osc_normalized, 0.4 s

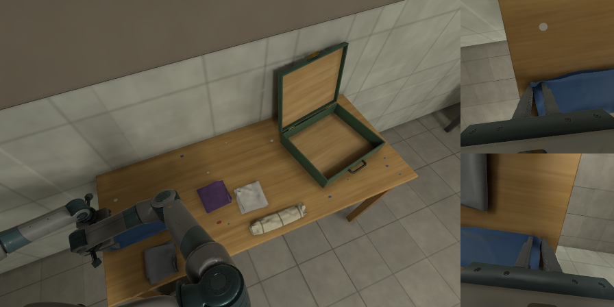R 473 190 14, 11 -3 -99, 0 100 -3, 24. L 571 195 14, -1 -4 -100, 0 -100 4, 25. Base. Camera 37 -265 1168, 51 -17 -84, -36 -93 -4

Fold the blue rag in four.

[-0.001, -0.036, 0.001, -0.014, -0.001, 0.000, 0.78, 0.002, -0.030, 0.000, -0.022, 0.008, 0.001, 0.78, 0.000, 0.000, 0.000]
